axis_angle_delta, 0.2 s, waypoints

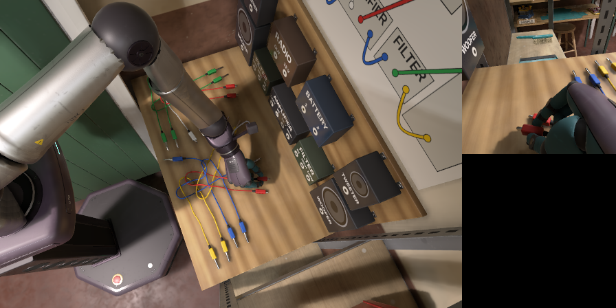R 591 -97 37, 59 -26 -77, -40 -92 0, 1, tips 15 36 124, 16 59 126, 6 44 65, -10 41 57, -22 41 52. Base. Camera 404 -233 892, 15 27 -95, 92 -38 4

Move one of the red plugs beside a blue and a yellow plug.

position: 0.0 0.0 0.0; gripper: 0.0; thumb: 0.0 1.0 -0.3; index: 0.1 -1.1 -0.3; middle: 0.0 0.1 -0.2; ring: -0.1 0.2 -0.1; little: 0.0 0.0 0.0
base: 0.0 0.0 0.0
